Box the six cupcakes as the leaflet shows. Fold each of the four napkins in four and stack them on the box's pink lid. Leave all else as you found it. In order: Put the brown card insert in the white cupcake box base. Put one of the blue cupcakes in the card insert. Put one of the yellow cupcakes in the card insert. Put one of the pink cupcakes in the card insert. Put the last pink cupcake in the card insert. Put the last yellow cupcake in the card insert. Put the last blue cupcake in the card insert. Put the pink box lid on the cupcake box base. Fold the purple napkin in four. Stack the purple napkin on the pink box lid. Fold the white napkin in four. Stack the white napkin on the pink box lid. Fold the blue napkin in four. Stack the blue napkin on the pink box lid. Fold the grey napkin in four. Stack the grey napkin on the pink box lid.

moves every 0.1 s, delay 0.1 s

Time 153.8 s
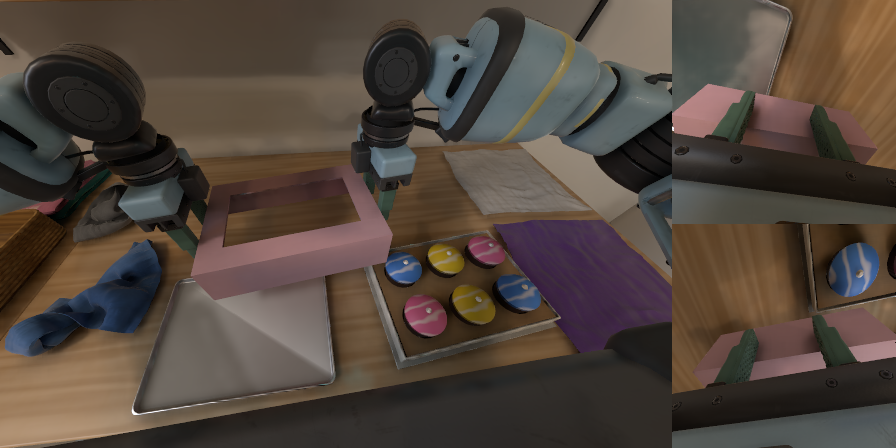C550 R518575322503600498523497403061e590531303 L444576304502600498478503598062e380539266 E492550

R497493499501500502500 L503490502501502501500
R497495500501500502500 L503492502
R497496500 L503494501
R497497499501500501500 L503497500501501500500
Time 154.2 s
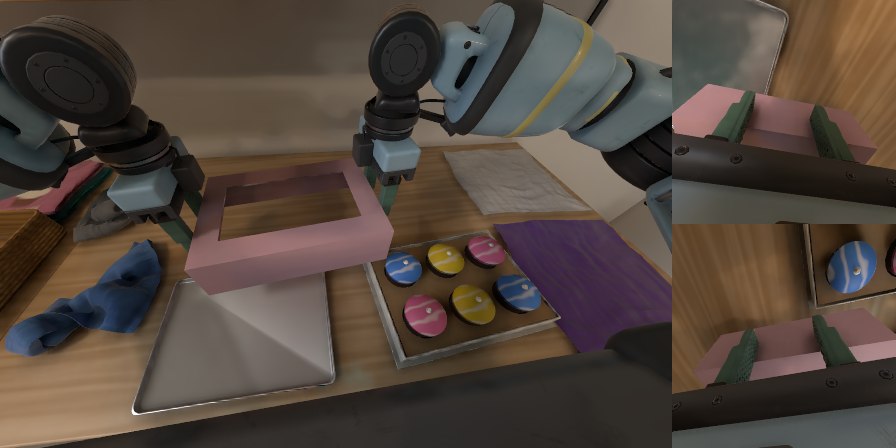C550 R518573322501600499523499403061e591530303 L444573305500600499479501598062e380537267 E492550

R497497499 L503498500
R497498499
R497499499
hold
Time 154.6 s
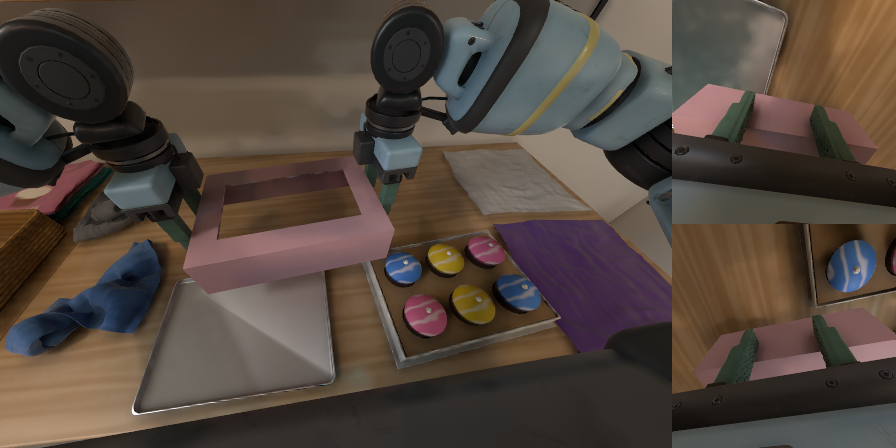C550 R518572322501600500522500403061e591530303 L444572305500600499479500598062e381537267 E492550

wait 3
B499499500
B499498500
B498497500
B498496500
B498495500
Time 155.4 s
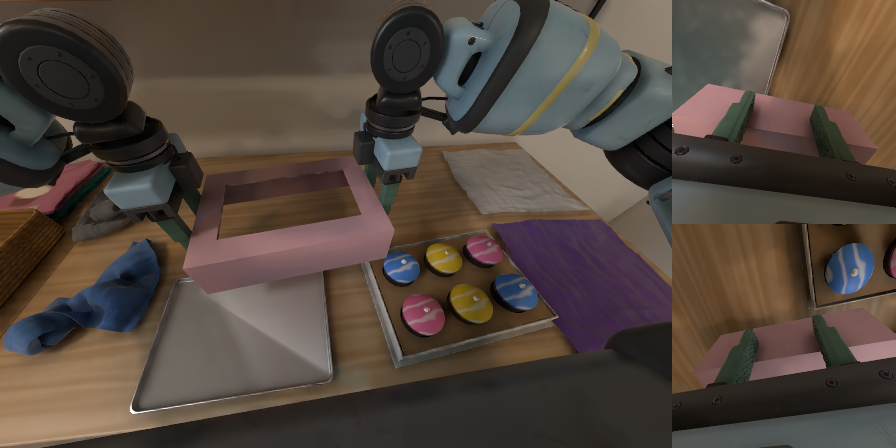C550 R518572322501600500522500403061e591530303 L444572305500600499479500598062e381537267 E492550

B498495500
B498495500
B497494500
B497493500
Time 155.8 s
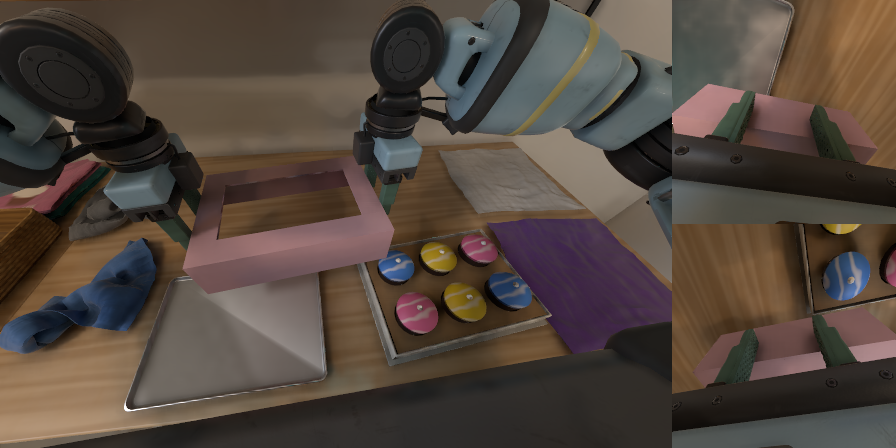C550 R518572322501600500522500403061e591530302 L444572305500600499479501598062e381537267 E492550

B497492500
B497492500
B496492500
B496491500
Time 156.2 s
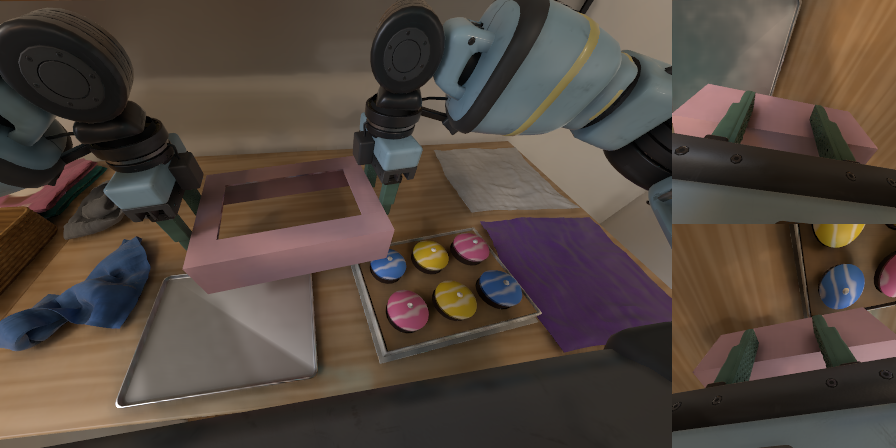C550 R518572322501600500522500403061e591530302 L444572305500600499479501598062e380537267 E492550

B496491500
B496491500
B496491500
B496490500
